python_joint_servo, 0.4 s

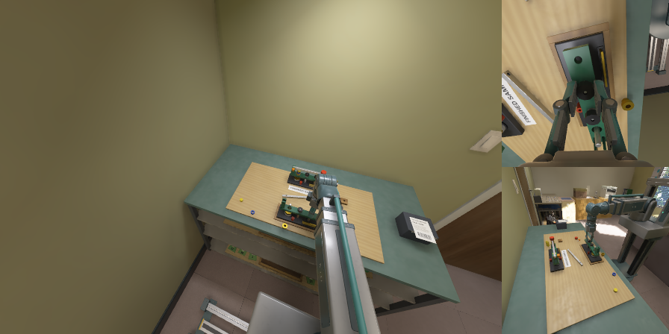R joints -9 89 32 32 0 -88 109, 568 85 101, 1 0 -100, -99 17 -1, 23. Torso joints 629. Base. Camera 32 200 844, 68 27 -69, 37 -93 0
arm.servo_j([-0.164, 1.550, 0.032, 0.032, -0.003, -1.542, 1.903])
arm.gripper.move(0.023)
torso.move(0.629)
base.move(0.000, 0.000, 0.000)

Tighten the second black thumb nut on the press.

arm.servo_j([-0.167, 1.550, 0.033, 0.033, -0.005, -1.551, 1.925])
arm.gripper.move(0.035)
